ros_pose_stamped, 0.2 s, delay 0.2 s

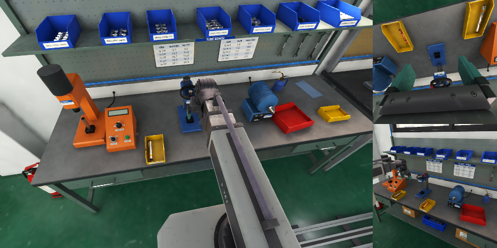R 571 -5 362, 19 3 -98, 1 100 3, 94. Base. Camera 31 156 948, 64 -11 -76, -18 -98 0
pose: {position: {x: 0.5711, y: -0.0054, z: 0.3616}, orientation: {x: 0.008, y: 0.995, z: 0.016, w: 0.096}}
gripper: {position: 0.0940}
base: {forward: 0.0000, left: 0.0000, turn_left: 0.000}

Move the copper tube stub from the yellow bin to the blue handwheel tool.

pose: {position: {x: 0.5654, y: -0.1103, z: 0.3661}, orientation: {x: 0.017, y: 0.989, z: 0.004, w: 0.146}}
base: {forward: 0.0000, left: -0.0003, turn_left: 0.000}
